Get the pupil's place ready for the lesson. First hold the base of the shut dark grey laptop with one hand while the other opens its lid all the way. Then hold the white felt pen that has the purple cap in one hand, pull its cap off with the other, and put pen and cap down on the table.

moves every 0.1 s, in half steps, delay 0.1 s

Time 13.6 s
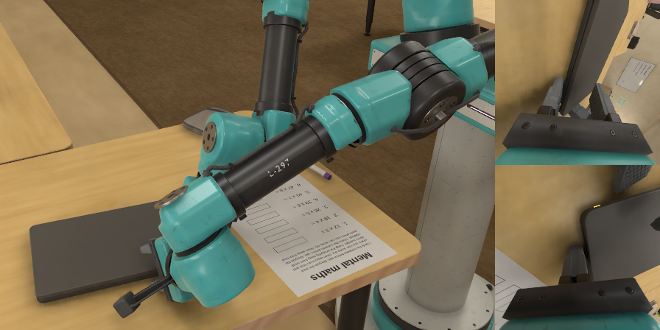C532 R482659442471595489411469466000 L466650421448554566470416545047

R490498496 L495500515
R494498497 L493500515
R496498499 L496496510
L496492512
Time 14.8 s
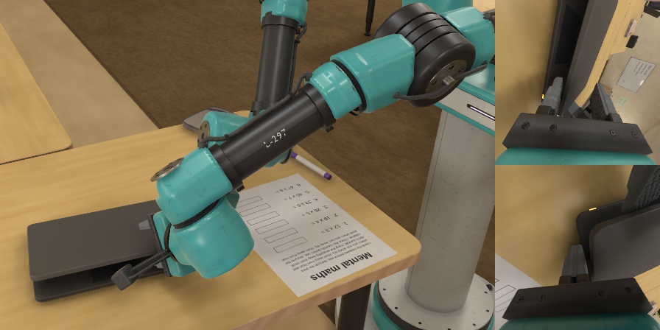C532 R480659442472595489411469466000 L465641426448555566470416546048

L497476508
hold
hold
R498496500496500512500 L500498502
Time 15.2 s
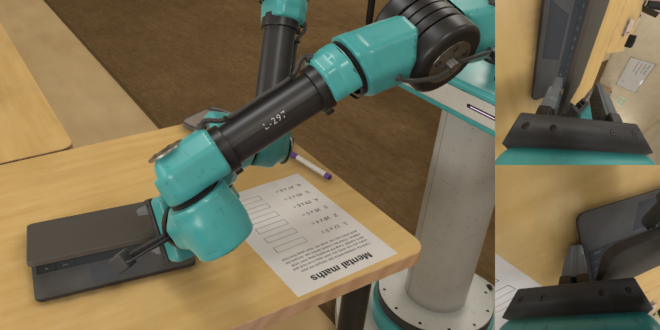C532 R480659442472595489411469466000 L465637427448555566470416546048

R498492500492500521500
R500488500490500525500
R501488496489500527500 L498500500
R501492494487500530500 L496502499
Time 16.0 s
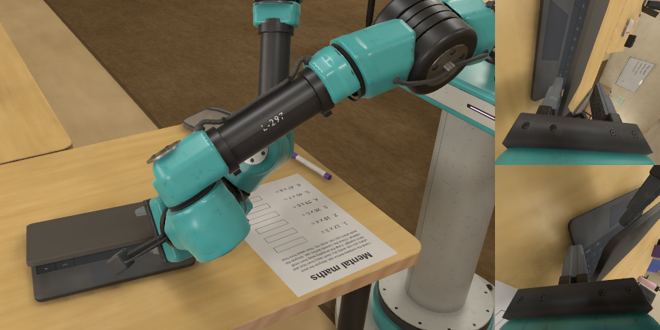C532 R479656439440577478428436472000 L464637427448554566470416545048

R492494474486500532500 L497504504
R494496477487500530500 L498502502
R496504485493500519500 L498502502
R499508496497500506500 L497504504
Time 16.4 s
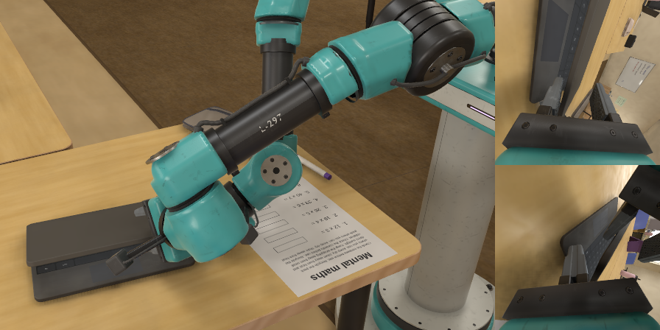C532 R477655433423557470447418480000 L463638428448554566470416545048

R500510500 L495504503
R500510500 L495498503
L497484508
L494468513496498497500
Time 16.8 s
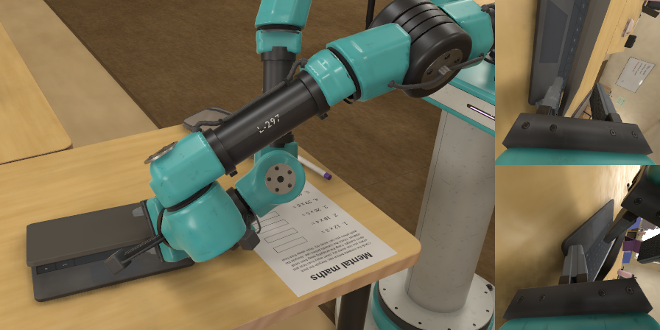C532 R477656433422555470448417480000 L462638429448554566470416545048

L490450523493498495500
L486436534491498492500
L481432541491496492500
L478434549491496490500
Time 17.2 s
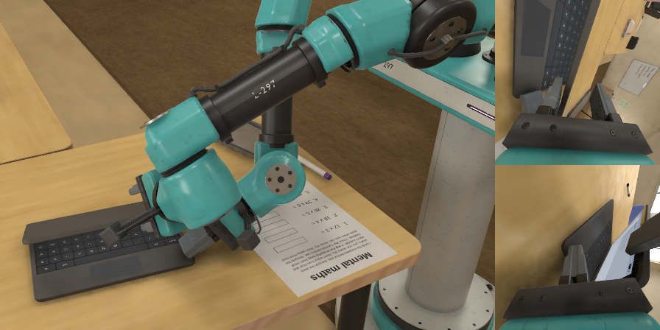C532 R477656433422555470448417480000 L460627434449560562466420549048

L477442553491496490500
L474446558491496492500
L473454562493496495500
L472460568
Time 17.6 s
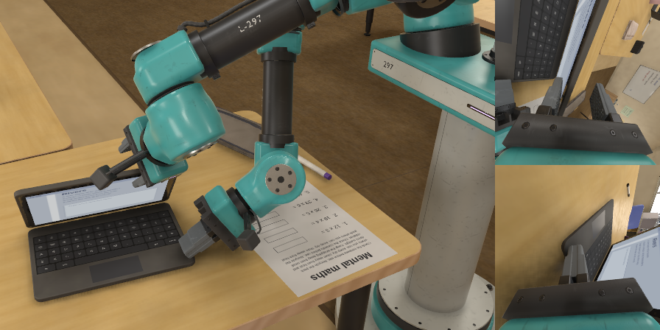C532 R477656433422555470448417480000 L456616444451566557460425553048

L472468572
L469474576502502500500
L469484578
L471492576504500503500
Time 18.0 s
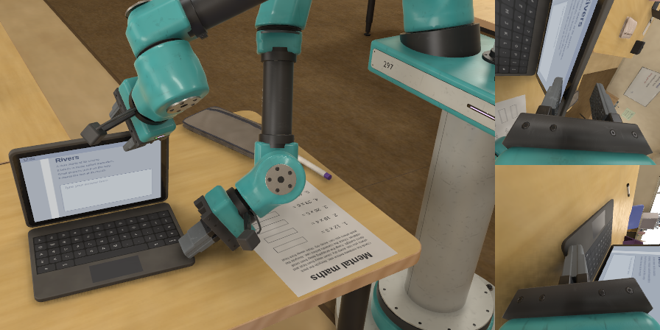C532 R477656433422555470448417480000 L449609462451567556460426554048

L474500571504500503500
L476508561
L480510549502502500500
L486508534
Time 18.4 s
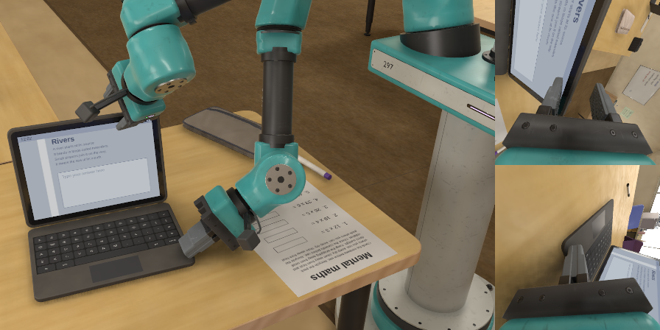C532 R477656433422555470448417480000 L445609475451566557460425553048

L493506517502500502500
hold
hold
hold
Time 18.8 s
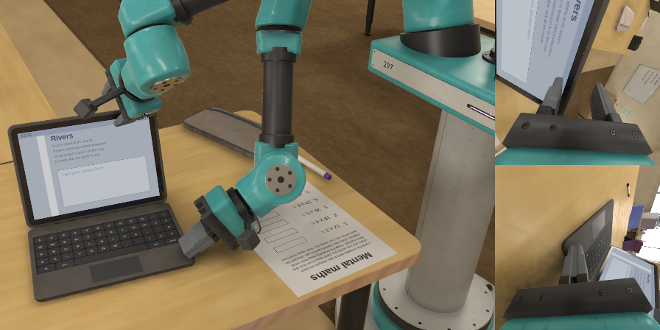C532 R477656433422555470448417480000 L443610480450565558461424552048

L500500500
L499502504
L497504508
L494504511
L494504511
L496504510
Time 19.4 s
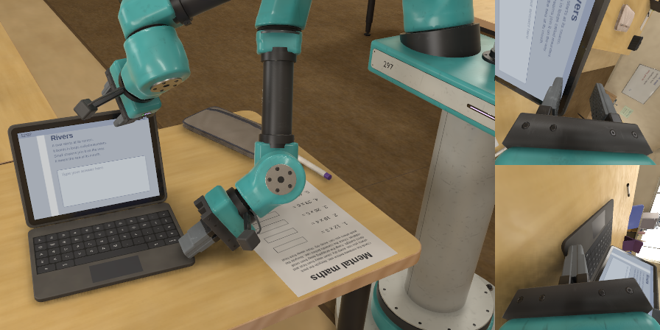C532 R477656433422555470448417480000 L442611481451565558461424552048

L496504510
L496504512
R500500500500500500500 L500500500
hold
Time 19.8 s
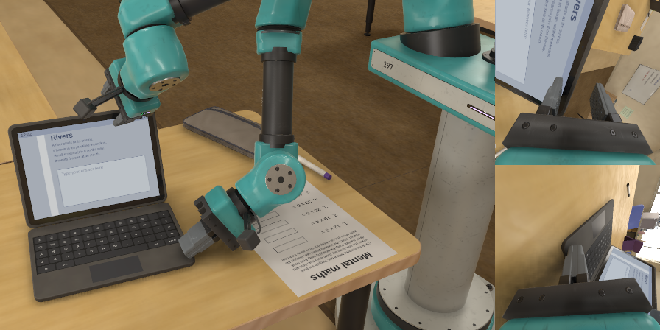C532 R477656433422555470448417480000 L442611482450565557461424553048

hold
hold
hold
hold
R525476510 L525486472494512501500
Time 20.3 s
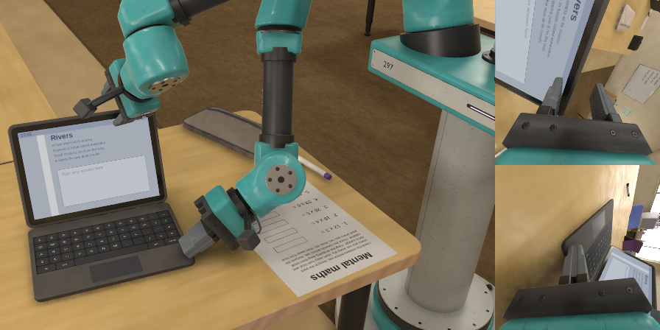C532 R477656433422555470448417480000 L442611482451565558461424552048

R549452524500500500510 L552474444486526502500
R554450543507496495507 L569476437482530501500
R546464566514492488509 L580492447480532501500
R533476583517488483500 L586500449480532501500
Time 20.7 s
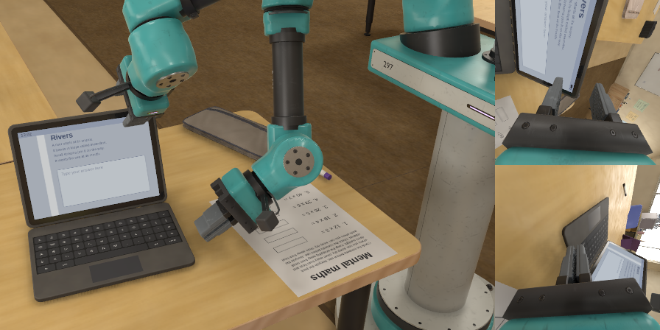C532 R485648438423557470448418478004 L451608473458570558471429564048

R520488588522486479504 L589508452480532501500
R513494589524486476500 L588510462480530501500
R513494593524486476504 L588512468480532501500
R513494591524486478500 L584518484482532499500
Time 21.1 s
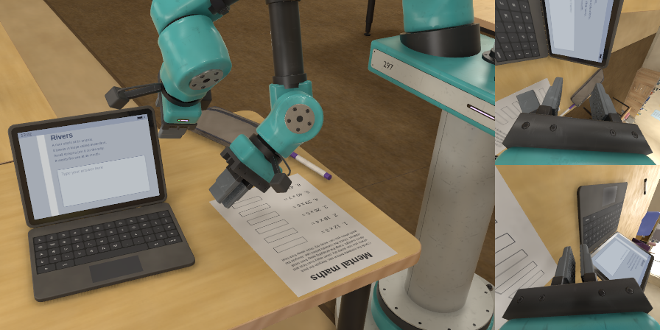C532 R491644457436572473439431461012 L470609463470578555489440579048

R513494591524486476505 L580522497482532499500
R513492591522486475500 L578526509480532501500
R514492587520484475504 L578530519480532501497
R515494580519482473500 L574532529480530501500
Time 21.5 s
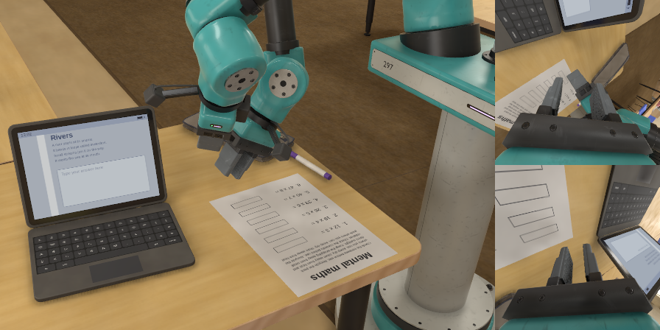C532 R494643477452585480434450444021 L488614461482585549509452587048

R514496573515482472504 L571536534480530501500
R513496567511482471500 L570538540480532501500
R510496559509482471503 L569538546482532501500
R511494553507482471500 L567538550482530501500
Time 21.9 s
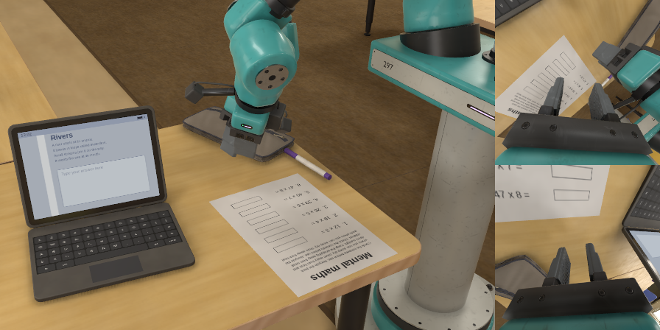C532 R497641494476596484435472429032 L505623469492593537533468589045

R510494548507482471500 L566540554480530501497
R510496536504486476500 L564540555480530501500
R508496526503490482504 L564540555482528501500
R505498521502492486500 L548530542486522502500
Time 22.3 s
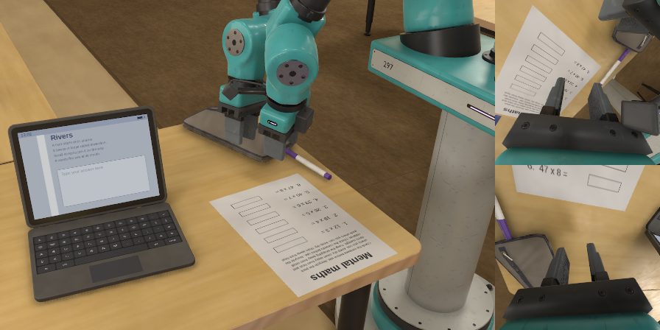C532 R499640503495599485440485422032 L519631479497597525551480584042

R505498519502492486500 L533520530489516502500
R503498519504492488500 L527516523494512501500
R503498519504494490500 L525516520494512501500
R505498517502494488503 L525516520494512501500
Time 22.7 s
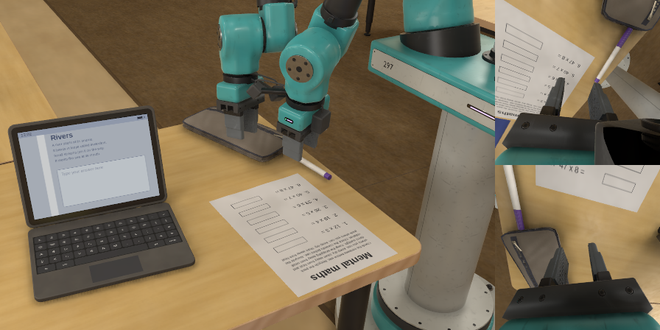C532 R500640508507599487444493418036 L528637487499599516563488577042

R507498517502492488500 L527516523494512501500
R508498515504492488500 L527516523494512501500
R506498511502494490500 L528518525492512501500
R503498505501496494500 L530520525492514501500
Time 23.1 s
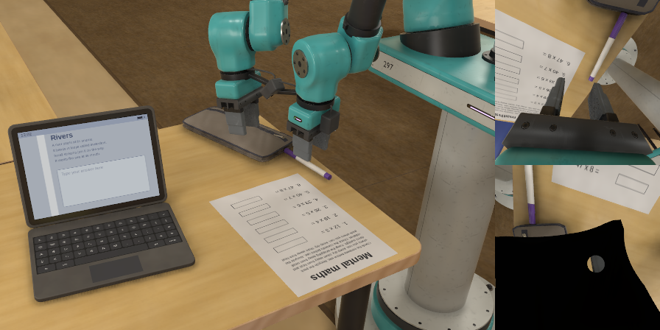C532 R502639511516598488447498415039 L534640492500600510570493571042

L533522530492516501497
L539524533489518502500
L535522530489518502500
L518512515
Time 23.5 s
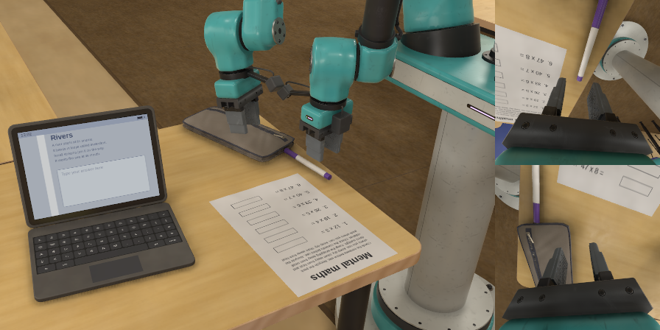C532 R502639512518598488448499414039 L542645499500600502578499562039

hold
hold
hold
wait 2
L496514499
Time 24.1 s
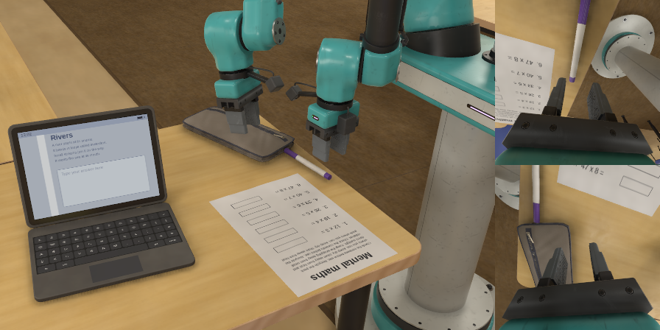C532 R502639512518598488448499414039 L543646500500600501580500560039

L492526497500500500495
L490532496500498500500
L490530496500498500494
L494528497
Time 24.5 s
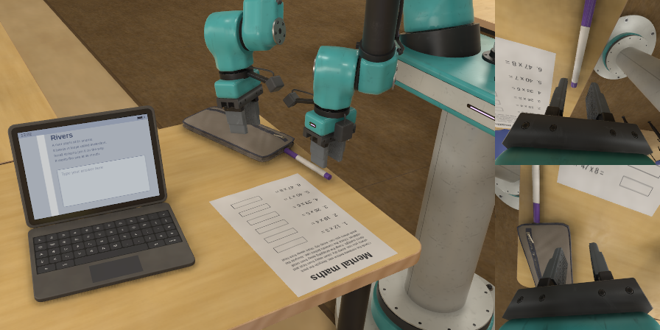C532 R502639512517598488448499414039 L541652499500600501579500561029

L500524500
L502520502
L500514500
L498512500
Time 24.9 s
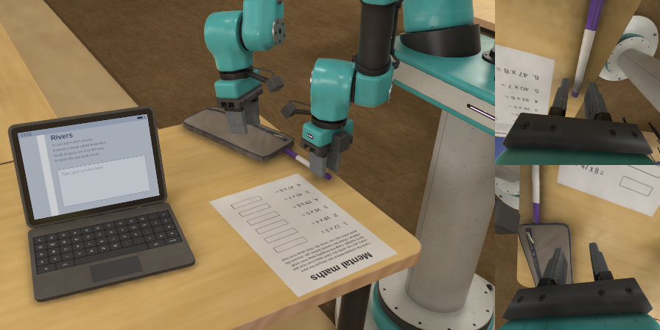C532 R502639512517598488448499414039 L541656499500600501579500561028

L500510500
L500506500
hold
hold
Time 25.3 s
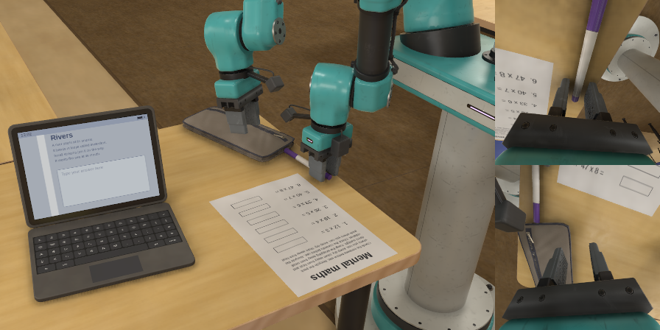C532 R502639512517598488448499414039 L541658499500600501579500561028

hold
L500502500
L500504500
L500506500
L500500500
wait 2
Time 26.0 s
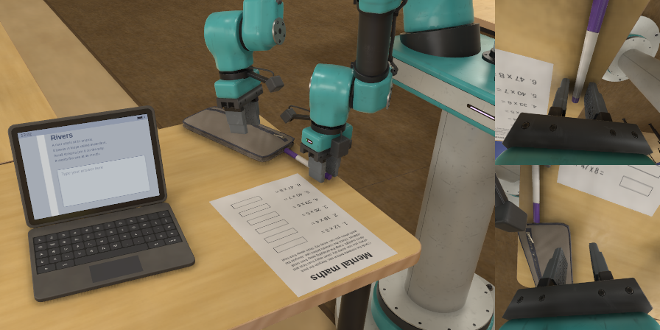C532 R502639512518598488448499414039 L541659499500600500579500561028

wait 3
L500500498500500500496
L503498496500500500472
hold
hold
